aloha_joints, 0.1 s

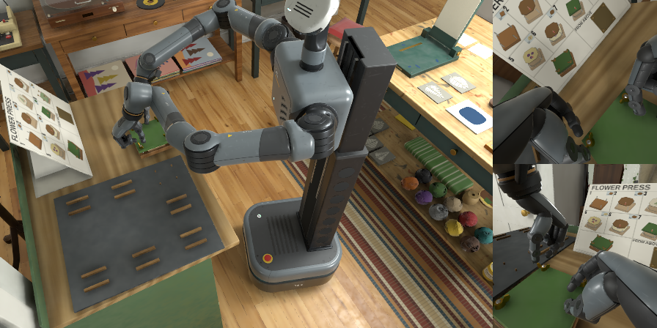R joints 55 75 -65 93 132 -38 -14, 598 -202 62, -20 54 -81, 88 46 9, 3, tips 17 33 124, 25 61 125, 6 44 75, -13 40 67. L joints 86 21 -83 77 65 -78 82, 621 -84 80, -22 3 -97, -97 -11 22, 11, tips 16 -15 124, 23 -42 115, 6 -44 75, -13 -40 67. Torso joints 647. Base. Camera 363 832 1046, -10 -62 -78, -99 15 0
[1.505, 0.364, -1.453, 1.340, 1.136, -1.363, 1.438, 0.12, 0.016, -0.015, 0.124, 0.023, -0.042, 0.115, 0.006, -0.044, 0.075, -0.013, -0.040, 0.067, 0.968, 1.305, -1.138, 1.627, 2.306, -0.655, -0.240, 0.03, 0.017, 0.033, 0.124, 0.025, 0.061, 0.125, 0.006, 0.044, 0.075, -0.013, 0.040, 0.067, 0.647, 0.000, 0.000, 0.000]

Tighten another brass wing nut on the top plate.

[1.505, 0.349, -1.452, 1.309, 1.146, -1.359, 1.420, 0.12, 0.016, -0.015, 0.125, 0.023, -0.042, 0.115, 0.006, -0.044, 0.075, -0.013, -0.040, 0.066, 0.946, 1.280, -1.143, 1.604, 2.306, -0.650, -0.273, 0.15, 0.005, 0.021, 0.125, 0.025, 0.061, 0.125, 0.006, 0.044, 0.075, -0.013, 0.040, 0.067, 0.646, 0.000, 0.000, 0.000]
